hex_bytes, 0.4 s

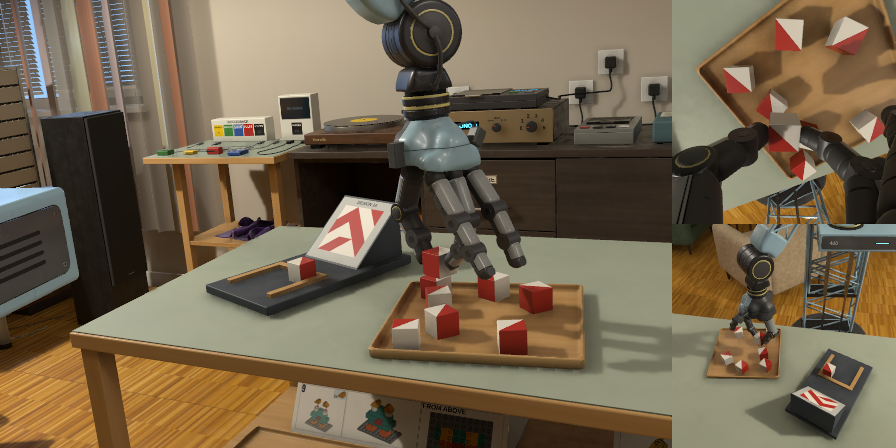R 111 281 925, 2 100 -3, 59 -4 -80, 28, tips 0 -27 176, 30 105 172, 0 24 178, -30 109 169. Camera 380, -2 25 97, 100 9 0

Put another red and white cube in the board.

63333F77B7FE7EE78FEA3800800800800800800800800800800800800
